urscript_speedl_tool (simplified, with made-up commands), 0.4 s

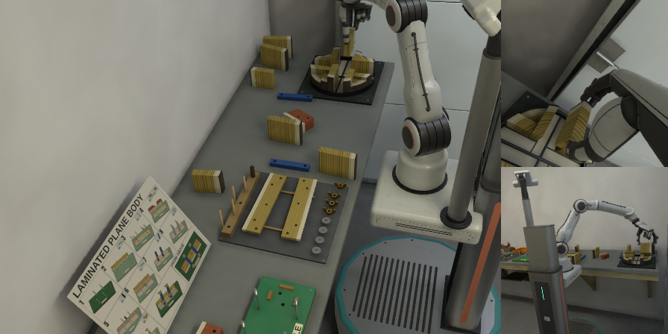R 293 1126 1971, 0 100 0, 34 0 94, 92, tips 21 10 176, 34 124 178, 8 122 178, -15 61 79, -31 59 72. Base. Camera 2164, -6 68 73, 100 9 0

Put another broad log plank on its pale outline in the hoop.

speedl(in_tool([-0.001, -0.002, 0.076, 0.01, -0.02, -0.02]), a=5)
rq_move(110)
set_thumb([0.000, 0.000, 0.000])
set_index([0.000, 0.000, 0.000])
set_middle([0.000, 0.000, 0.000])
set_ring([0.000, 0.000, 0.000])
set_little([0.000, 0.000, 0.000])
set_base([0.000, 0.000, 0.000])
